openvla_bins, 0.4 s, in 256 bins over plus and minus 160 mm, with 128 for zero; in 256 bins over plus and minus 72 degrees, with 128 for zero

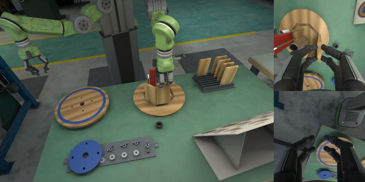R -527 -113 844, 9 72 69, 86 -41 32, 24, tips 19 -20 147, 18 20 146, -18 20 147, -18 -20 146. L 124 -37 718, 9 72 68, 14 67 -73, 5, tips 18 10 145, 18 -11 145, -18 -11 145, -18 10 145. Base. Camera 660, -9 -72 -68

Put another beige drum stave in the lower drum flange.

128 128 128 128 128 128 49 128 128 128 128 128 128 128 128 128 128 128 128 129 135 146 129 129 127 0 128 128 128 128 128 128 128 128 128 128 128 128 128 128 128
